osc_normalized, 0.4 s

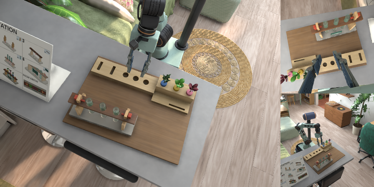R 426 -24 232, 28 0 -96, 4 -100 1, 46. Base. Camera 893 77 974, -45 -6 -89, -34 94 10

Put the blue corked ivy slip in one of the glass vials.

[-0.426, 0.300, -0.066, 0.016, -0.338, 0.011, 0.34, 0.000, 0.000, 0.000]
